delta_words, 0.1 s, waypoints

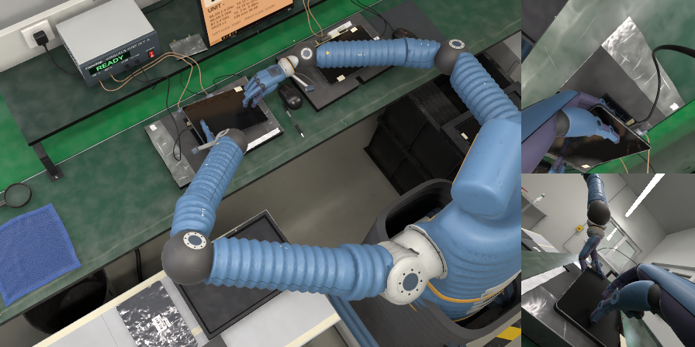R 31 1614 984, -54 77 -34, -65 -64 -41, 15, tips 15 19 144, 15 64 142, 6 35 82, -9 31 70. L -123 1597 886, -52 30 80, -22 -95 21, 2, tips 7 -35 145, 24 -51 139, 11 -54 146, -10 -62 141. Camera 1678, 4 91 41, 100 -4 0

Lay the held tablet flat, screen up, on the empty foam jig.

R down 9 near 1 tipaway 0 open 5t498486496i500501500m500501501r500500500 L left 1 down 4 away 2 tipnear 4 cw 1 close 1t500500500i500500499m499501499r500499500
